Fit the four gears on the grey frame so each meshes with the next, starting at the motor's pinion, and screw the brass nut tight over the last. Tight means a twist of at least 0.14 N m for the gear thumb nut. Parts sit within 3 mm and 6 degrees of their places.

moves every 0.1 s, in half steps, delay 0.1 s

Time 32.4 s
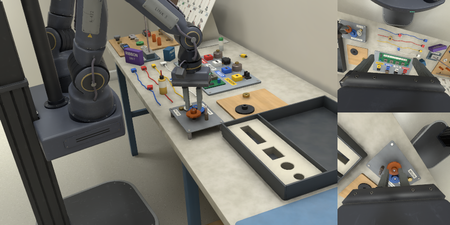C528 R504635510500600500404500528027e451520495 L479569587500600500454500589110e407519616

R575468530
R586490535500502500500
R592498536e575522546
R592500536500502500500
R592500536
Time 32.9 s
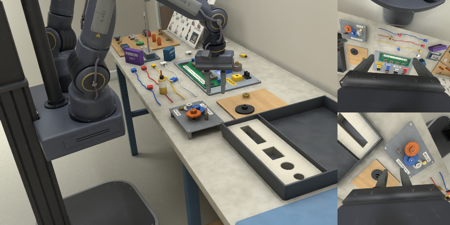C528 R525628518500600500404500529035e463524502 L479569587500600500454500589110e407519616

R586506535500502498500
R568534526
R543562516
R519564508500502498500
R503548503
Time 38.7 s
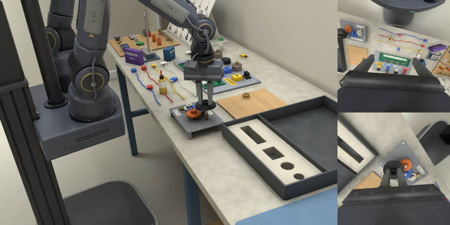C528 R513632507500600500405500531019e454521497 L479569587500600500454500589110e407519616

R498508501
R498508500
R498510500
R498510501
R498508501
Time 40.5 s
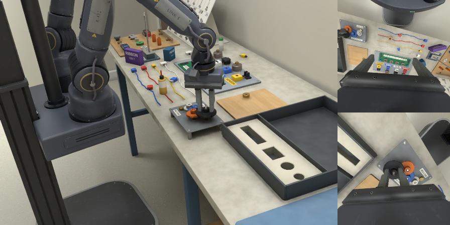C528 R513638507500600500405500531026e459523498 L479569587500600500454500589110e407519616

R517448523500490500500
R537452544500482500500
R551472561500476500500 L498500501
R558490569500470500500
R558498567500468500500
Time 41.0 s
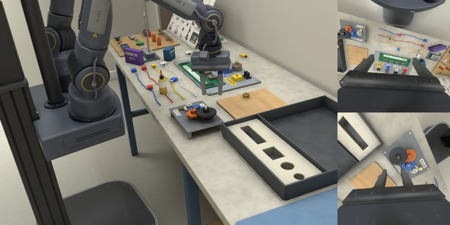C528 R521627515500600500402500519039e459522500 L479569587500600500454500589110e407519616

R559498565500466498500
R555498564500466498500
R551498563500466500500
R551500561500468498500
R555500564500466498500e547532544
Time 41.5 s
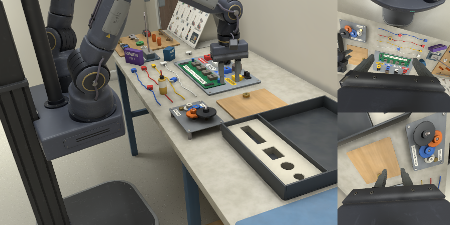C528 R537627533499600500401499487039e474529509 L479570587500600500454500589110e407519616

R557504565500466500500
R555516562500468500500
R537546542500472498500
R518570521500476498500
R504566507500484498500
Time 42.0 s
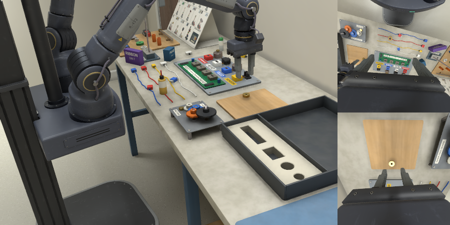C528 R551632549499600500409499458039e487540520 L479570587500600500454500589110e407519616

R500548502500492498500
R496522499
hold
R498498500
hold
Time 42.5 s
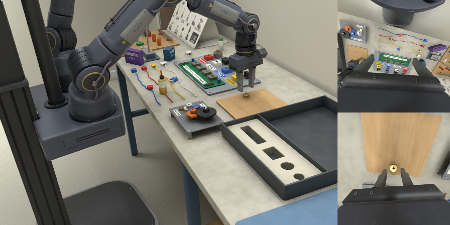C528 R552643550500600500413500450039e491544521 L479569587500600500454500589110e407519616

hold
hold
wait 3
R498512501500498500500
R498528500
R498532500
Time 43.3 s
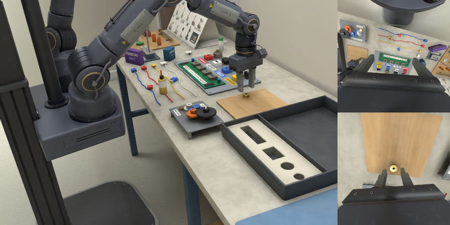C528 R552644550500600500413500450039e491545521 L479569587500600500454500589110e407519616

R498526500
R498512500
hold
hold
R498498501500500500461
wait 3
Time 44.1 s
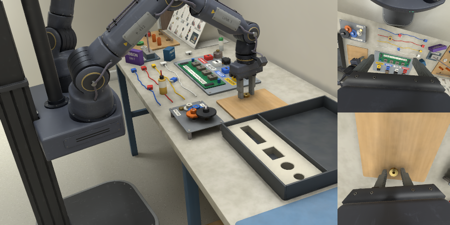C528 R552650550500600500414500450039e493547522 L479570587500600500454500589110e407519616

hold
hold
hold
hold
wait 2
R498474500500498500500
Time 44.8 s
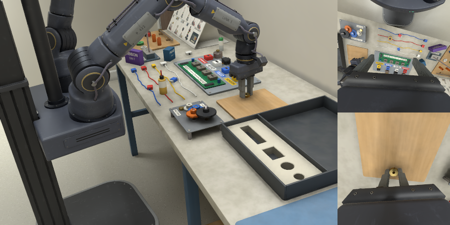C528 R552650550500600500414500450024e493547522 L479570587500600500454500589110e407519616

R496448499500494500500
R488424491500486500500
R478410478500476500500
R464420463500468500500
R449438447500464500500
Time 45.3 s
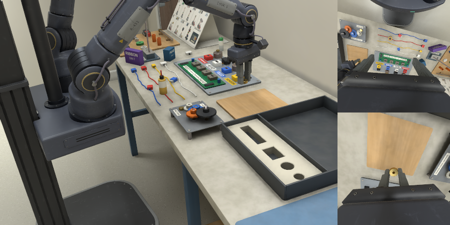C528 R549633546500600500421500438024e487540517 L479570587500600500454500589110e407519616

R442464439500464500500
R440484439500464500500
R440494439500464500500
R439498436500464500500
R437498434500464500500
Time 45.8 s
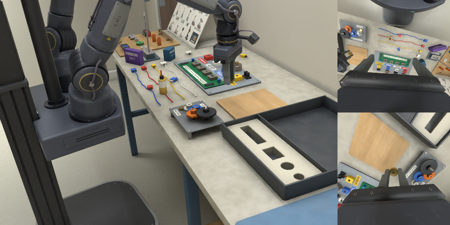C528 R533626530501600501448501415024e472529503 L479570587500600500454500589110e407519616

R434498431498464501500
R431502428498466501500
R432506431500472500500
R445510444500480500500
R464512463500488500500
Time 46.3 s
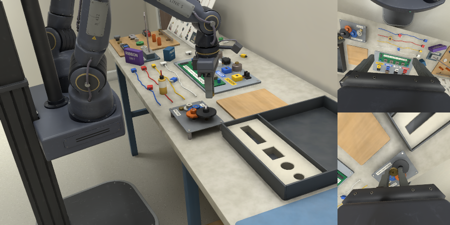C528 R516628511501600500476501403024e456523493 L479569587500600500454500589110e407519616

R481510483
R493502496
hold
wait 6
R498500500
R500504500
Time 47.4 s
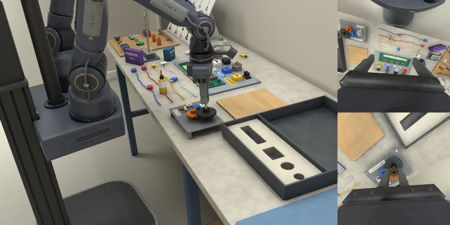C528 R512630507500600500479500402024e453522492 L479570587500600500454500589110e407519616

R500506500
R500508500498500500500
R498510501
R496510501
R498508500
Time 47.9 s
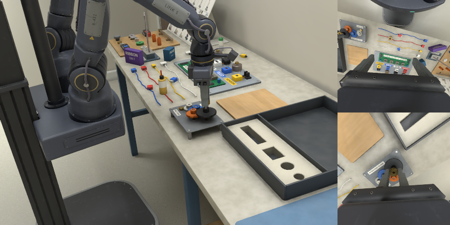C528 R513632507500600500479500402024e455523492 L479570587500600500454500589110e407519616

R498506500
R498504501
R498504501500500500500
R498508501
R498510500
R498498500
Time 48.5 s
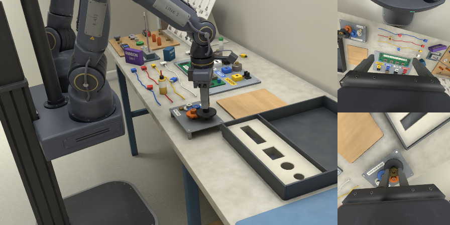C528 R513633507500600500479500402024e456523492 L479569587500600500454500589110e407519616

hold
hold
hold
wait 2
R498498501500544500500
R500498502500590500500
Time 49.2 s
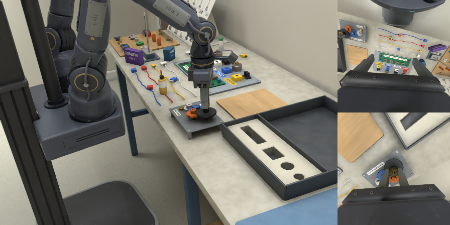C528 R513633507500600500479500402024e456523492 L479570587500600500454500589110e407519616

R500498502500604500500
R500498502500606500500
R500498502500604500500
R500498502500604500500
R500498500500606500500
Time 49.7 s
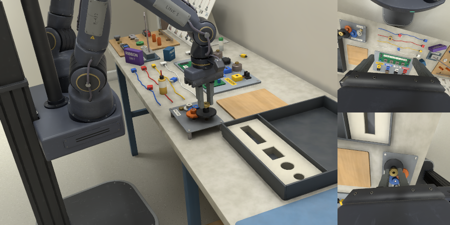C528 R513633507500600500409500458024e456523494 L479569587500600500454500589110e407519616

R500498500500606500500
R500498500500608500500
R500498500500604500500
R500500500500606500500
R500500500500604500500
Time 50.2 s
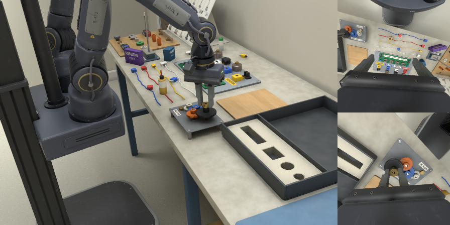C528 R513634507500600500416500555024e456522496 L479570587500600500454500589110e407519616

R500500500500606500500
R500500500500606500500
R498500500500606500500
R498500500500606500500
R498500500498606500500
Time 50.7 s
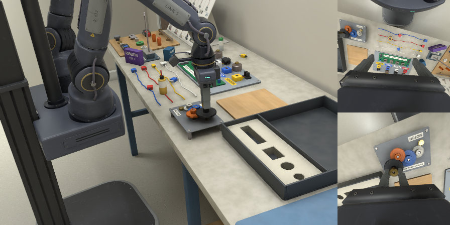C528 R513634507500600500500500600024e456522498 L479570587500600500454500589110e407519616

R498500500498608500500
R498500500500606498500
R498500500500604498500
R498500500498604500500
R498500500498604500500
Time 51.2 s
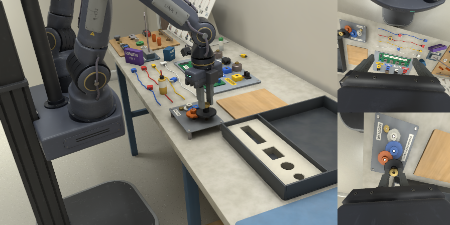C528 R513634507500600500585500553024e456521501 L479570587500600500454500589110e407519616

R498500500500604500500
R498500500500604500500
R498500500498606500500
R498500501500606500500
R498500501500606498500
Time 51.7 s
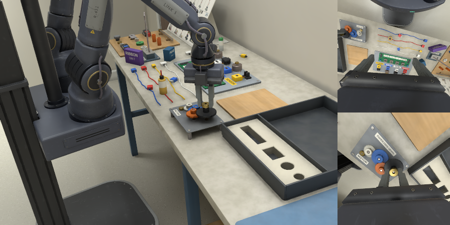C528 R513634507500600500591500458024e457520505 L479570587500600500454500589110e407519616

R498500501498606500500
R498500501500608500500e507498541
R498500501500606500500e509500568
R498502501498606500500e515508604
R498502501498598500510e521522637
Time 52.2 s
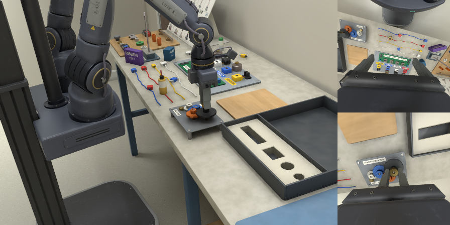C528 R513634507500600500512500401024e458520515 L479570587500600500454500589110e407519616

R498500501498560500508e519522603
hold
R496500499500502500500
R498498500500492500500e503504507
R498498500500454500500e505506515
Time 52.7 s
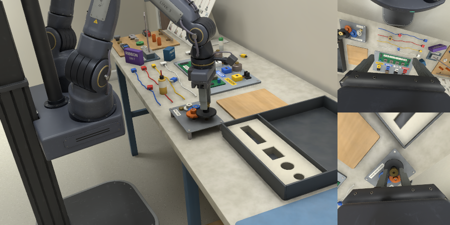C528 R513634507500600500466500406032e460523534 L479570587500600500454500589110e407519616

R498496501500416500500e500500498
R498496500500400500500
R498498500500394500500
R498500500500394500500e491486434
R500498500500394500500
